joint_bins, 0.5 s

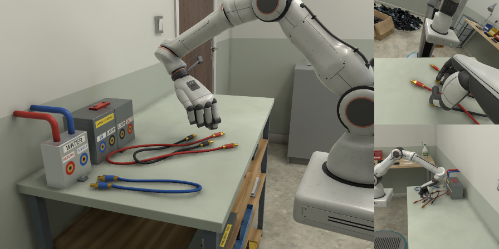R joints 10 39 78 -40 120 161, 548 -120 51, -5 -20 -98, -87 48 -6, 9, tips 24 45 155, 25 89 157, 9 62 105, -14 57 94, -30 56 85. Torso joints 490. Base. Camera 82 892 442, 45 -83 -32, -88 -47 -2

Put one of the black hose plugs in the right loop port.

126 133 125 118 129 133 17 128 128 128 128 128 128 128 128 128 128 128 128 128 128 128 128 128 128 128
